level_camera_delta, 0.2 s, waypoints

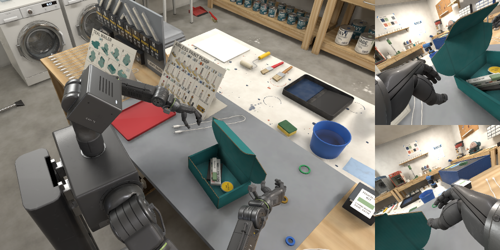R 301 895 626, 3 40 91, 100 -8 0, 34, tips 12 16 105, 18 63 105, 3 63 105, -11 63 102, -23 65 92. L 24 920 964, 31 90 -30, -94 24 -25, 34, tips 12 -16 105, 18 -62 105, 3 -63 105, -11 -63 102, -23 -65 92. Base. Camera 1089, 0 69 72, 100 0 0

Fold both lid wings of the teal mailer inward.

R507513508508503509501t500500500i500500500m501500501r500500500l500500500 L519494521474469488500t500500500i500500500r500500500l501499499 B500500500
